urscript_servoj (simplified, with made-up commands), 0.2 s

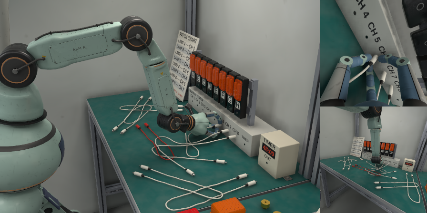R joints 7 65 94 -22 -58 67, 683 -10 33, 91 20 -35, 36 -82 45, 16, tips 0 -14 144, 12 14 143, -15 -4 142. Torso joints 280. Base. Camera 23 -1136 681, 32 86 -40, 94 -35 -2
servoj([0.1203, 1.1380, 1.6491, -0.3844, -1.0109, 1.1700])
rq_move(226)
set_thumb([0.000, -0.014, 0.144])
set_index([0.012, 0.014, 0.143])
set_middle([-0.015, -0.004, 0.142])
set_torso([0.280])
set_base([0.000, 0.000, 0.0000])

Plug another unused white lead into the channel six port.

servoj([0.1219, 1.1253, 1.6560, -0.3957, -0.9798, 1.1859])
rq_move(232)
set_index([0.006, 0.011, 0.141])
set_middle([-0.015, -0.005, 0.142])
set_base([0.000, 0.000, -0.0003])
